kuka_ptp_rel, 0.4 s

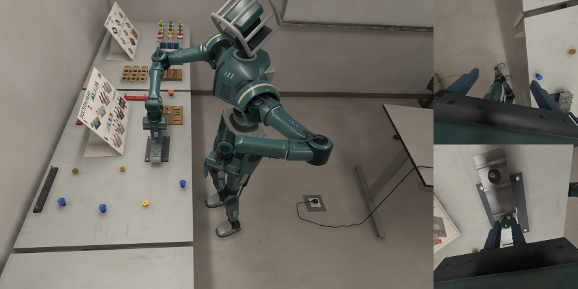R joints 76 21 -96 93 -105 80 0, 439 -41 939, 1 0 -100, -96 27 -1, 21. L joints 65 106 -64 134 -84 86 -100, 262 402 1090, 0 0 -100, 77 -64 0, 110. Torso joints 503. Base. Camera 556 998 1970, -28 -63 -72, -94 33 7

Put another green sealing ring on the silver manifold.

R: PTP_REL {A1 -0.82, A2 -0.25, A3 -0.52, A4 -0.73, A5 -0.74, A6 -0.85, A7 -0.19}
R: GRIP(18.9)
